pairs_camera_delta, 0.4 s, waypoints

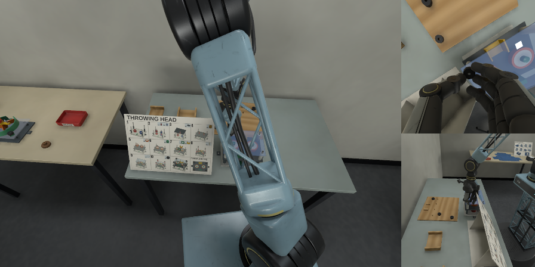R 125 -17 960, 0 62 78, 76 51 -40, 13, tips 0 -17 175, 30 14 177, 0 20 178, -30 7 175. Base. Camera 1713, 0 -62 -79

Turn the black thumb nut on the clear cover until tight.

position x=-4 y=-6 z=+5 rotation rx=-0.1 ry=+26.3 rz=+33.2 grip=-12 thumb thumb_x=+0 thumb_y=+16 thumb_z=-7 index index_x=+0 index_y=-8 index_z=-2 middle middle_x=+0 middle_y=-14 middle_z=-5 ring ring_x=+0 ring_y=-1 ring_z=+0
